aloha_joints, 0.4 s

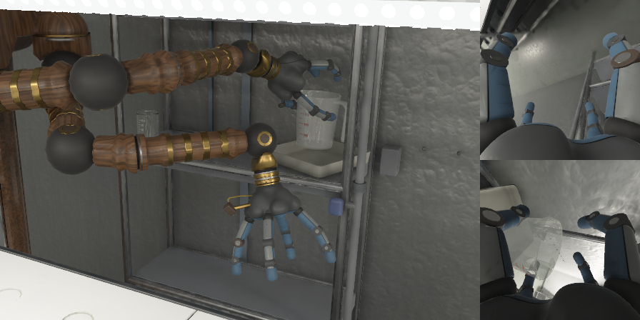R joints -11 98 -92 69 59 -30 88, 760 509 1649, 47 80 -37, 74 -13 66, 125, tips 0 -86 178, 59 0 177, 0 58 178, -95 6 179. L joints -51 77 89 94 -55 -86 -31, 818 112 1322, 32 -21 -92, -94 -23 -27, 195, tips 0 110 179, 110 0 179, 0 -110 179, -110 0 179. Torso joints 702. Camera 1193 -909 1916, -41 86 -31, 90 43 2
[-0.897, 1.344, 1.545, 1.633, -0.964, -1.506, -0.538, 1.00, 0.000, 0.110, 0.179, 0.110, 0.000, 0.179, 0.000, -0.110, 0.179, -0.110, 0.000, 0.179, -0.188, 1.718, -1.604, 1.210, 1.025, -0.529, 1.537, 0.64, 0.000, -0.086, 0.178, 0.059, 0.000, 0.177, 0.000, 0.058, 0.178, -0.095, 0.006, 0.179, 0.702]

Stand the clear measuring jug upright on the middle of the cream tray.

[-0.897, 1.344, 1.545, 1.632, -0.963, -1.506, -0.537, 1.00, 0.000, 0.110, 0.179, 0.110, 0.000, 0.179, 0.000, -0.110, 0.179, -0.110, 0.000, 0.179, -0.199, 1.688, -1.603, 1.199, 0.988, -0.523, 1.545, 0.56, 0.000, -0.076, 0.179, 0.058, 0.000, 0.178, 0.000, 0.058, 0.178, -0.078, -0.005, 0.181, 0.702]
